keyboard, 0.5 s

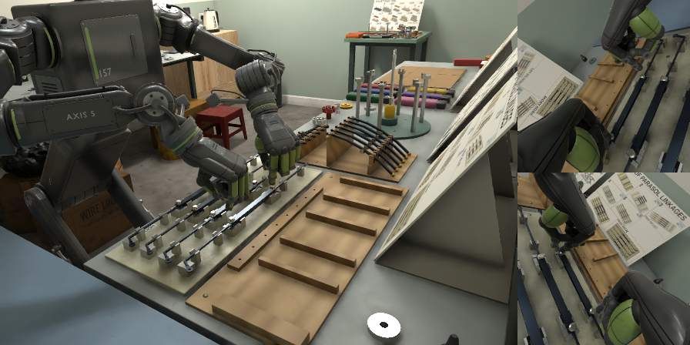R -76 357 624, -1 100 0, 100 1 -6, 0, tips 22 44 81, 17 47 124, 6 43 75, -10 40 67, -23 39 60. L 9 374 753, -1 100 1, -44 -1 90, 0, tips 21 -44 81, 17 -47 124, 6 -43 74, -10 -40 66, -22 -39 60. Base. Camera 420, -2 43 90, 100 6 0

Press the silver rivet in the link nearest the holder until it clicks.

L> f17 index 0 -1 0
